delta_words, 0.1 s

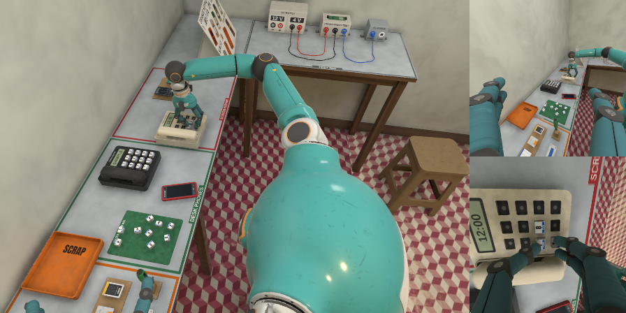R -167 816 842, 12 99 -2, 98 -12 -13, 20, tips 0 -19 146, 12 17 146, -12 18 147. L -199 457 110, -31 17 93, 95 14 29, 126, tips 0 75 145, 12 -74 147, -12 -74 147. Base. Camera 879, 0 77 64, 100 0 0

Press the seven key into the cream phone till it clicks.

R right 7 down 3 near 1 tipleft 1 open 1t500500500i500500500m500499500 L right 0 B500500500
